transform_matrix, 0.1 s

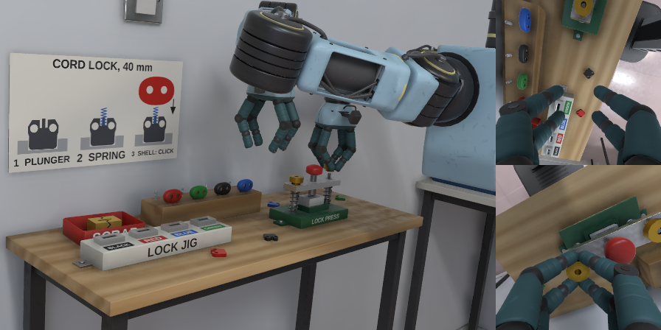R 376 32 117, 0 0 -100, 41 91 0, 0, tips 19 -7 130, 19 7 130, -19 7 130, -19 -7 130. L 352 273 182, 0 0 -100, -97 -24 0, 35, tips 19 26 131, 19 -26 131, -19 -25 132, -19 26 132. Base. Camera -417 1114 360, 68 -71 -19, -71 -70 9
right matrix: -0.912 0.410 -0.002 0.376 0.410 0.912 0.003 0.032 0.003 0.002 -1.000 0.117; gripper: 0.000; thumb: 0.019 -0.007 0.130; index: 0.019 0.007 0.130; middle: -0.019 0.007 0.130; ring: -0.019 -0.007 0.130
left matrix: 0.235 -0.972 -0.002 0.352 -0.972 -0.235 0.003 0.273 -0.003 0.001 -1.000 0.182; gripper: 0.035; thumb: 0.019 0.026 0.131; index: 0.019 -0.026 0.131; middle: -0.019 -0.025 0.132; ring: -0.019 0.026 0.132
base: 0.000 0.000 0.000

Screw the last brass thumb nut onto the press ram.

right matrix: -0.940 0.340 -0.003 0.377 0.340 0.940 0.002 0.032 0.004 0.001 -1.000 0.109; thumb: 0.019 -0.006 0.130; index: 0.019 0.005 0.129; middle: -0.019 0.005 0.129; ring: -0.019 -0.005 0.129
left matrix: 0.235 -0.972 -0.002 0.352 -0.972 -0.235 0.003 0.273 -0.004 0.001 -1.000 0.182; gripper: 0.036; ring: -0.019 0.026 0.131
